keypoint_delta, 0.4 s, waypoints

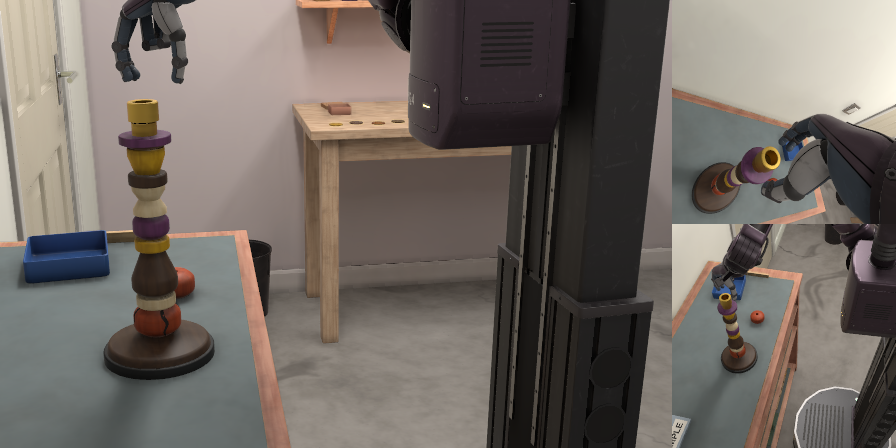R -208 126 972, 1 100 0, -92 1 39, 50, tips 13 8 104, 20 70 105, 5 70 105, -9 33 56, -18 33 50. Base. Camera 1359, 0 30 95, 100 0 0

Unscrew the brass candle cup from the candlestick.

R486498504501501495496500506t500500500i500500500m500500500r500500500l500500500 B501500500
